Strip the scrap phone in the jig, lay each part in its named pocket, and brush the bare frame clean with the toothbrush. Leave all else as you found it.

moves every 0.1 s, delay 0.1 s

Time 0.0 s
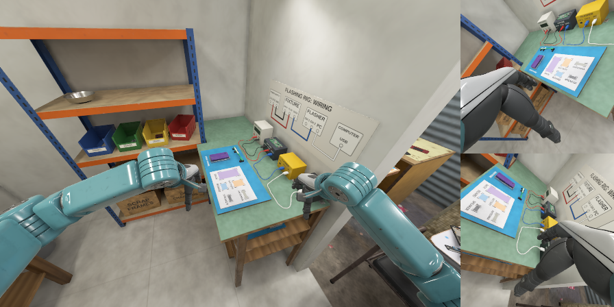C536 R558606328500600500507500600096t515488623i521606624m504606625e601593258 L468599332500600500493500400096t515512623i521394624m504394625e399572288 E504537

hold
B502502502
B508508507
B515515513
B523522519
B529529525
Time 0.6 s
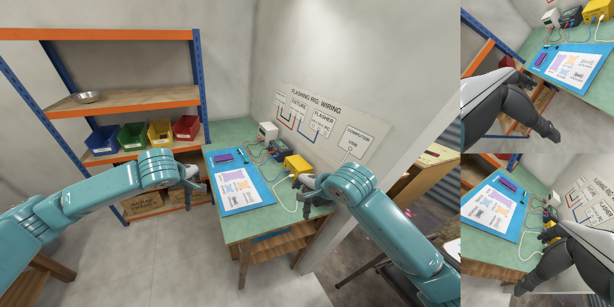C536 R558606329500600500507500600096t515488623i521606624m504606625e602593256 L468599332500600500493500400096t515512623i521394624m504394625e400572288 E504537

B534535529
B539540533
B542544537
B544546539
B545546539
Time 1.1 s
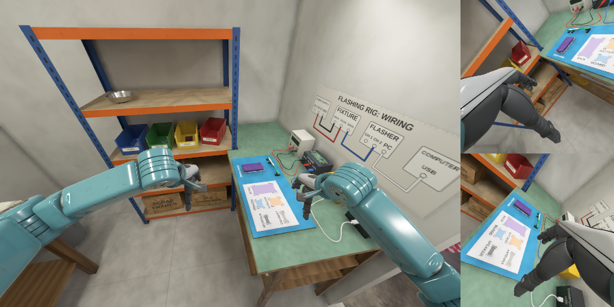C536 R558606328500600500507500600096t515488623i521606624m504606625e604593253 L468599332500600500493500400096t515512623i521394624m504394625e402572287 E504537

B544546539
B543545537
B540542535
B536537532
B531532528
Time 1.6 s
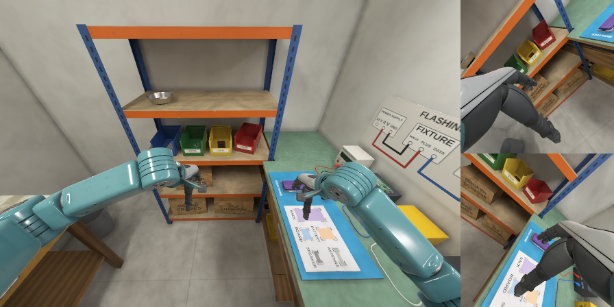C537 R558606328500600500507500600096t515488623i521606624m504606625e604593254 L469599332500600500493500400096t515512623i521394624m504394625e402572287 E504537

B526526523
B520520517
B513512510
B506505504
B508500501
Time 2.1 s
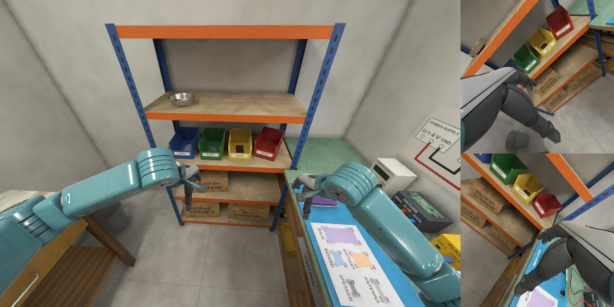C537 R558606328500600500507500600096t515488623i521606624m504606625e601593257 L469599332500600500493500400096t515512623i521394624m504394625e399572288 E504537

B520499500
B535499500
B547499500
B554498500
B555498499
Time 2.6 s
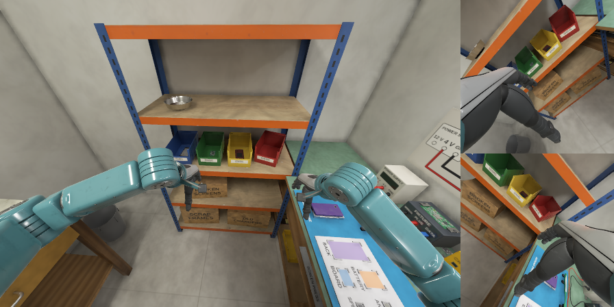C536 R558606328500600500507500600096t515488623i521606624m504606625e601593255 L468599332500600500493500400096t515512623i521394624m504394625e398572285 E504537

B549499499
B539499500
B526499501
B511500500
hold
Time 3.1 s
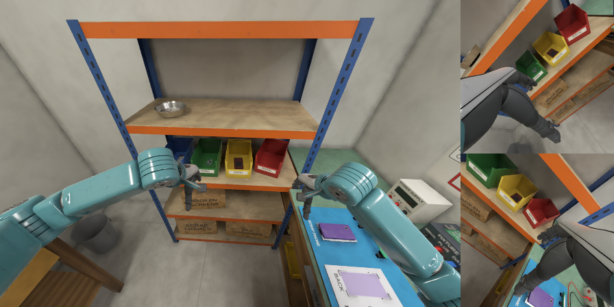C537 R558607328500600500507500600096t515488623i521606624m504606625e601593257 L468599332500600500493500400096t515512623i521394624m504394625e398572287 E504537

hold
hold
hold
hold
hold
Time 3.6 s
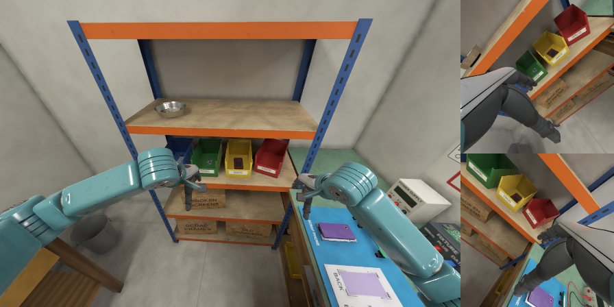C536 R558606328500600500507500600096t515488623i521606624m504606625e601593258 L468599332500600500493500400096t515512623i521394624m504394625e399572288 E504537

E499500
E486502
E460504
E427508
E396511
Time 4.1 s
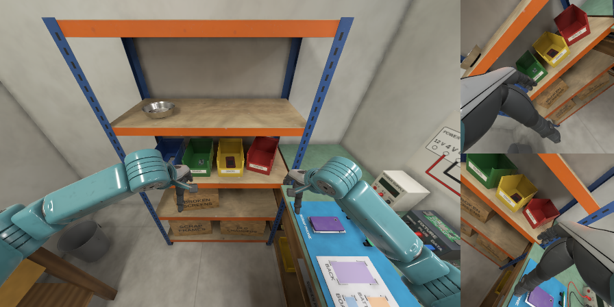C537 R548606334500600500497500600096t515488623i521606624m504606625e597593268 L458599328500600500503500400096t515512623i521394624m504394625e393572278 E498537

E373514
E361515
E362515
E375514
E400511
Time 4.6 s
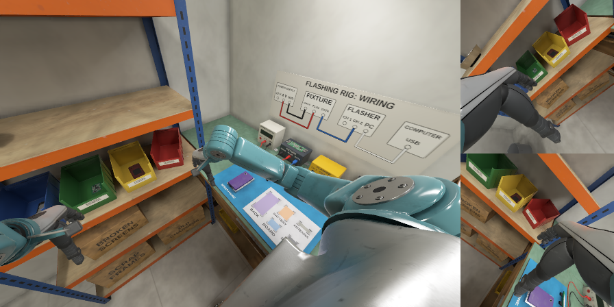C542 R459604339500600500428500570096t515488623i521606624m504606625e541591326 L399597273500600500572500430096t515512623i521394624m504394625e387570191 E454542

E435507
hold
hold
hold
hold
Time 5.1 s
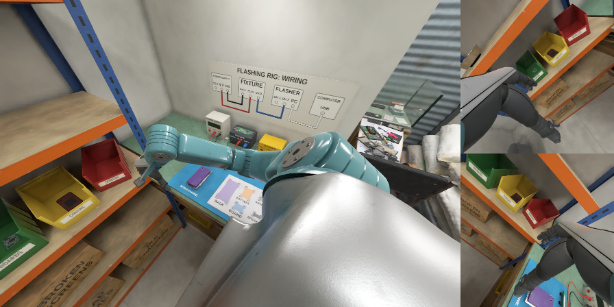C543 R435604328500600500415500552096t515488623i521606624m504606625e517590333 L391596249500600500585500448096t515512623i521394624m504394625e398569167 E441543

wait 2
R501501501
R505507508t500506501i500494501m500494500
R510515517t500511501i500489501m500488500
R516524527t500511501i500488501m500488500
R519529533t500506500i500495500m500490500
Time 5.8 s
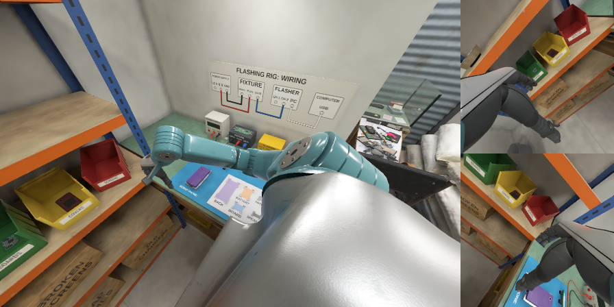C543 R438608332500600500415500552086t515496624i521597626m504598625e522591334 L391596249500600500585500448096t515512623i521394624m504394625e398569167 E441543

R521531535t500505500i500496500m500495500
R522532536t500506501i500497500m500498500
R522532536t501523500i500485501m500494500
R521532536t500503500i500499500m500499500
R521532537t500515499i500491500m500493500
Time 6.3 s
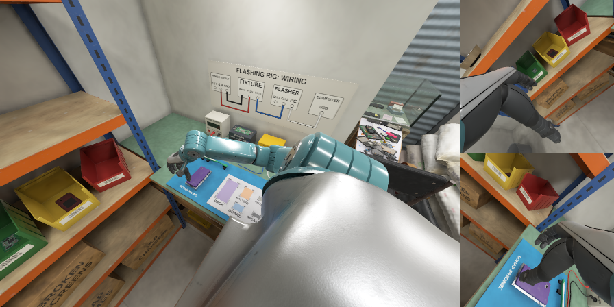C543 R449625351500600500415500552060t516512625i521585626m504589625e541588336 L391596249500600500585500448096t515512623i521394624m504394625e398569167 E441543

R521531536t499489499i500506499m500502500
R519528531
R515525525
R509522517
R505519509
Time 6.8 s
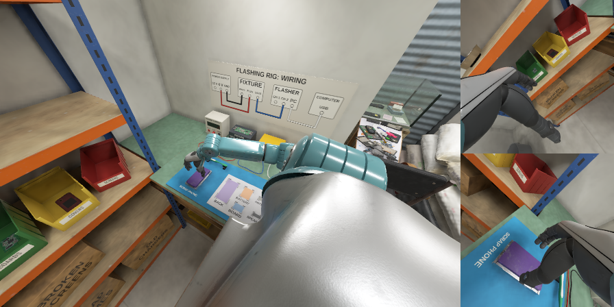C543 R459640368500600500415500552071t515504624i521590625m504590625e549585336 L391596249500600500585500448096t515512623i521394624m504394625e398569167 E441543

R502511503
hold
hold
hold
R500507500
R499514501
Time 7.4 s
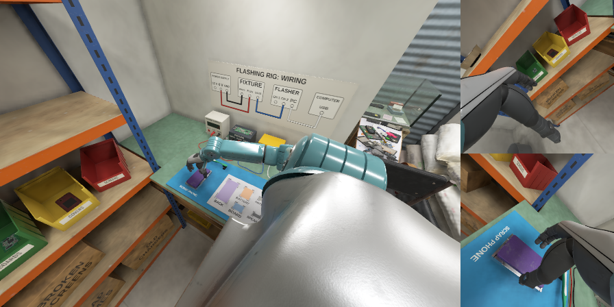C543 R460645369500600500415500552072t515503624i521590625m504590625e549587335 L391596249500600500585500448096t515512623i521394624m504394625e398569167 E441543

R499515501
R500512500
R500507499
R500503500
hold
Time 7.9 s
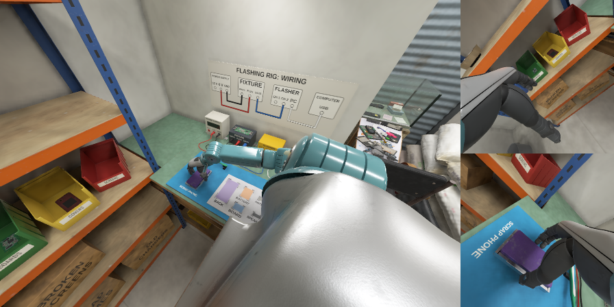C543 R459650369500600500415500552072t515503624i521590625m504590625e548588333 L391596249500600500585500448096t515512623i521394624m504394625e398569167 E441543

hold
Rt500504500i500497500m500497500
Rt500510500i500491500m500492500
Rt500513500i500488500m500488500
Rt501504500i500498500m500499500
Rt501511500i500495500m500499500
Rt502521498i500489499m500496499
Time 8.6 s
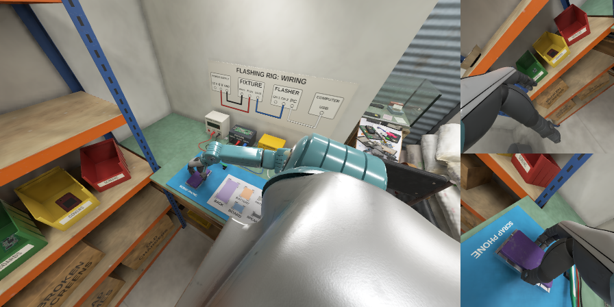C543 R459650369500600500415500552056t515512624i521582625m504584625e547589333 L391596249500600500585500448096t515512623i521394624m504394625e398569167 E441543

R500500500t502527496i499484498m500492498
hold
Rt502527494i499482497m500490498
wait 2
R500498500t502527495
R500497500
R499494500
R499491500
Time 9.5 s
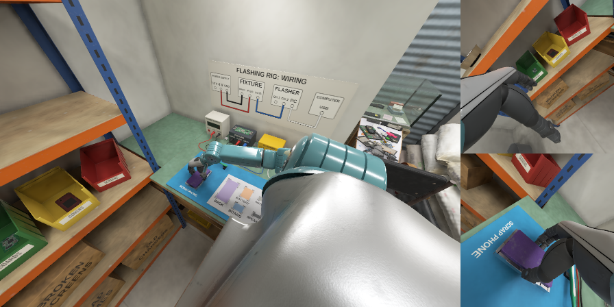C543 R460650369500600500415500552054t515513624i521581625m504583625e548588333 L391596249500600500585500448096t515512623i521394624m504394625e398569167 E441543

R499487501
R502485500
R512491494
R523494489
R536496482
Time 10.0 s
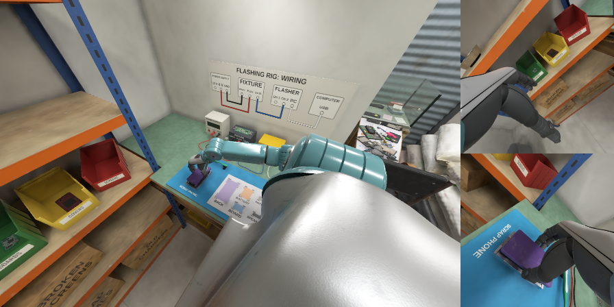C543 R462644368500600500415500552054t515513624i521581625m504582625e551586334 L391596249500600500585500448096t515512623i521394624m504394625e398569167 E441543

R546499477
R549500475
R548500476
R544502478
R539505480
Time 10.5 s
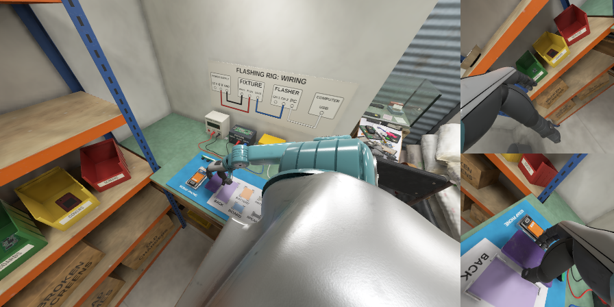C543 R486643356499600500415499552054t515513624i521581625m504582625e573574331 L391596249500600500585500448096t515512623i521394624m504394625e398569167 E441543

R527511486
R515515493
R506511498
Rt501527495
hold
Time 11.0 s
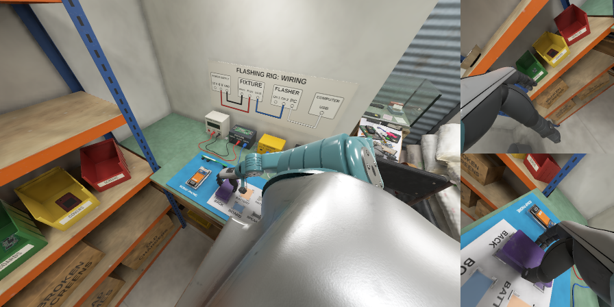C543 R496648351500600500415500552054t515513624i521581625m504582625e582571323 L391596249500600500585500448096t515512623i521394624m504394625e398569167 E441543

hold
R500502500502499498500
R499504499504499497500
R499504498505499497500
R499504499505499498500
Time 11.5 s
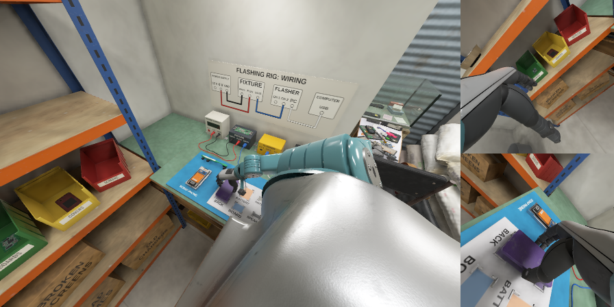C543 R496649351503600505414500551054t514513624i521581625m504582625e581574322 L391596249500600500585500448096t515512623i521394624m504394625e398569167 E441543

R500505499
R500506499501500499500
R500504500
hold
hold
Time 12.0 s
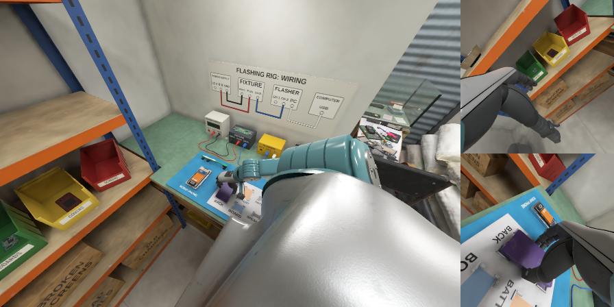C543 R496651351505600508414500551054t514513624i521581625m504582625e581576321 L391596249500600500585500448096t515512623i521394624m504394625e398569167 E441543

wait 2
Rt501521497i500487499m500493499
Rt500507500i500495500m500498500
Rt500499500i500501500m500501500
Rt500499500i500501500m500501500
Rt500499500i500502500m500502500
Rt500499500i500502500m500503500
Rt500495500i500505500m500505500
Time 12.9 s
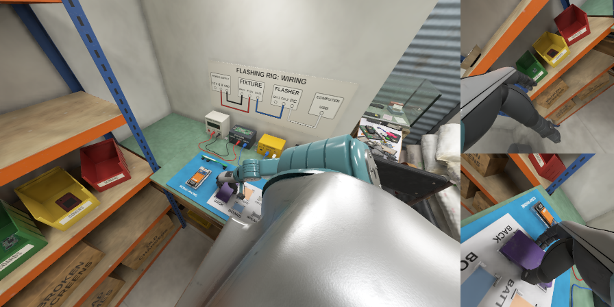C543 R496651351505600507414500551059t514510624i521584625m504585625e581576321 L391596249500600500585500448096t515512623i521394624m504394625e398569167 E441543

Rt501496500i500505500m500503500
Rt501498500i500503500m500501500
R500499500i500499500m500499500
R500497500
R500495500
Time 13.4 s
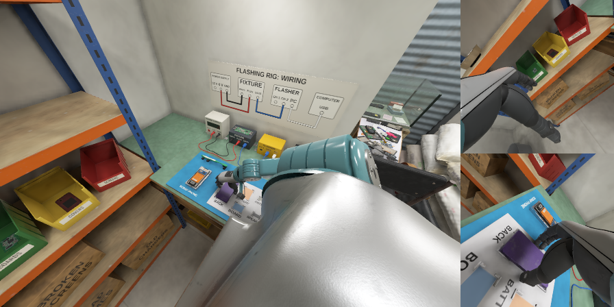C543 R496651351505600507414500551065t515507624i521587625m504587625e581576321 L391596249500600500585500448096t515512623i521394624m504394625e398569167 E441543

R500492500
R500488500
R500487500
R500492500
hold
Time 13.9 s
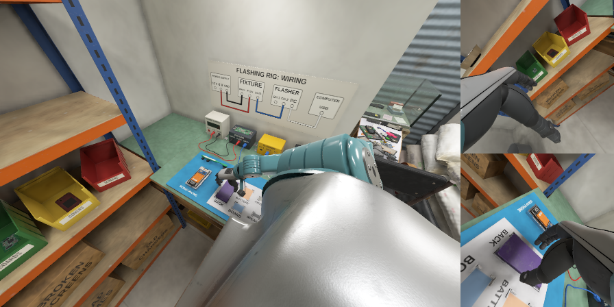C543 R496646351504600508414500551065t515507624i521587625m504587625e582573322 L391596249500600500585500448096t515512623i521394624m504394625e398569167 E441543

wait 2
Rt500498500i499503500m500494499
Rt500492501i498509501m500478490
Rt500486500i496515500m501464472
Rt500484498i495515498m502465460
Rm501479461
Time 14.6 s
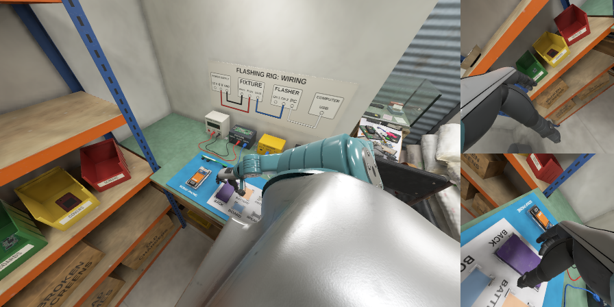C543 R496646351505600507414500551067t515496625i518599626m506557607e582573322 L391596249500600500585500448096t515512623i521394624m504394625e398569167 E441543

Rm500492478
Rm501498493
Rm501500496
hold
hold
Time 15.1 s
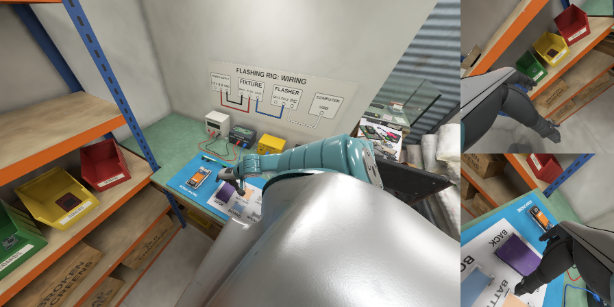C543 R496646351505600507414500551071t515488623i515605624m506543576e582573322 L391596249500600500585500448096t515512623i521394624m504394625e398569167 E441543

Rm500500499
R498500501t500510501i500496501
R492499503t500515501i500490501
R486500506499500501500t500515498i500489501
R479500510t500513491i500487495
R473500512498500501500t501514483i500487489
